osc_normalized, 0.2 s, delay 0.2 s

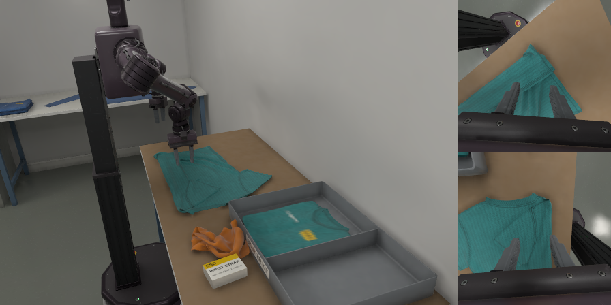R 214 -302 1018, 0 0 -100, -100 -3 0, 48. L 192 278 1017, -4 -12 -99, 64 76 -12, 48. Base. Camera 14 -1662 1645, 25 88 -40, 95 -30 -5

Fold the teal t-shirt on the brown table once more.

[0.118, 0.043, 0.078, 0.000, 0.000, 0.000, 0.13, 0.077, -0.018, 0.077, 0.011, -0.021, -0.174, 0.13, 0.000, 0.000, 0.000]
